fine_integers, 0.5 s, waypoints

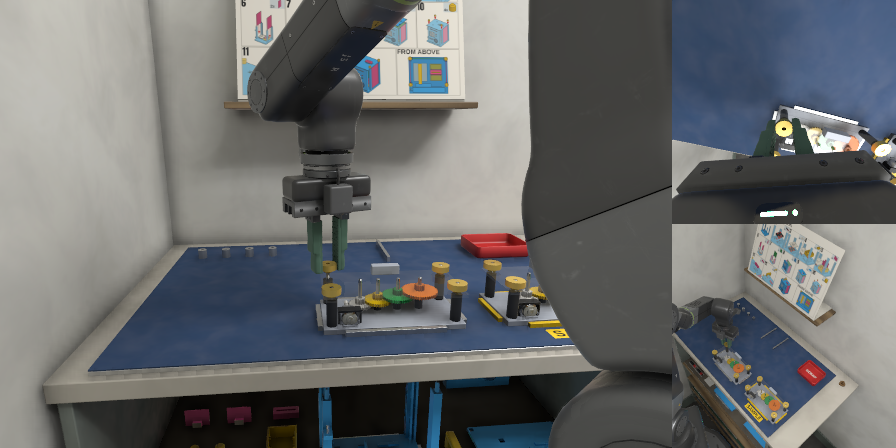R 362 295 877, -1 0 -100, 65 -76 0, 22. Base. Camera -165 143 1074, 94 25 -25, 26 -97 0
36235,29531,87745,29487,10824,-91,2218,0,0,0

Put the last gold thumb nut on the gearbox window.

36297,29523,87463,29491,10824,-83,0,4,2,-2
